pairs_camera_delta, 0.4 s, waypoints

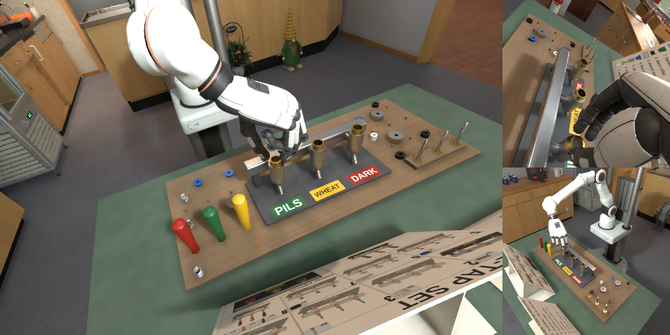R 50 -36 531, 16 70 69, 98 -17 -5, 19, tips 21 46 177, 34 86 178, 9 87 178, -14 57 94, -31 57 82. Base. Camera 518, -14 -70 -70

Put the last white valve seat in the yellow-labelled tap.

position x=-4 y=-20 z=-21 grip=-1 thumb thumb_x=+0 thumb_y=+0 thumb_z=+0 index index_x=+0 index_y=-1 index_z=+0 middle middle_x=+0 middle_y=+0 middle_z=+0 ring ring_x=+0 ring_y=+0 ring_z=+0 little little_x=+0 little_y=-1 little_z=+1
